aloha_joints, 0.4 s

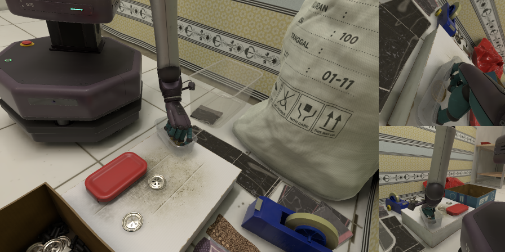R joints -62 83 9 93 58 -44 -37, 310 383 100, 14 -22 -97, 84 54 0, 37, tips 15 11 113, 15 82 113, 6 44 74, -10 40 66, -22 39 59. Torso joints 191. Camera 883 291 641, -76 18 -63, 13 98 12
[-1.074, 1.445, 0.148, 1.617, 1.019, -0.764, -0.644, 0.38, 0.015, 0.011, 0.113, 0.015, 0.082, 0.113, 0.006, 0.044, 0.074, -0.010, 0.040, 0.066, -0.022, 0.039, 0.059, 0.191]

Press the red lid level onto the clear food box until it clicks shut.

[-1.035, 1.215, 0.158, 1.809, 1.024, -0.728, -0.676, 0.44, 0.015, 0.006, 0.120, 0.015, 0.092, 0.123, 0.006, 0.044, 0.074, -0.010, 0.040, 0.066, -0.021, 0.039, 0.059, 0.191]
